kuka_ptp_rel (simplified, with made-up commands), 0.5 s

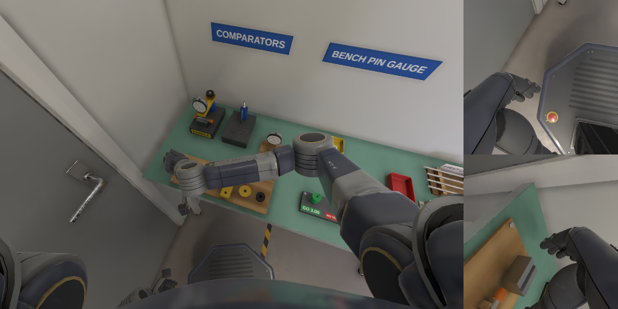R joints -2 56 -97 87 9 -66 22, 442 135 913, 57 -25 -78, 33 94 -7, 96, tips 15 -9 124, 21 102 125, 4 102 125, -12 103 122, -28 101 104. L joints -6 -40 15 69 36 -34 9, 37 212 596, -38 -56 -74, -59 -47 66, 96, tips 15 12 123, 21 -106 124, 4 -106 125, -13 -107 122, -28 -104 102. Torso joints 666. Base. Head -4 58. Camera 100 -4 1513, 53 -4 -85, -7 -100 0

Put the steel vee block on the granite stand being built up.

R: PTP_REL {A1 0.26, A2 -2.35, A3 -1.10, A4 -5.15, A5 -2.35, A6 5.04, A7 0.52}
R: GRIP(57.1)
R: SET_thumb({thumb_x 0.1, thumb_y 22.9, thumb_z 0.3})
R: SET_index({index_x -0.1, index_y -19.7, index_z -0.6})
R: SET_middle({middle_x 0.1, middle_y -20.6, middle_z 0.0})
R: SET_ring({ring_x 0.3, ring_y -18.0, ring_z -0.2})
R: SET_little({little_x -0.2, little_y -13.6, little_z 4.6})
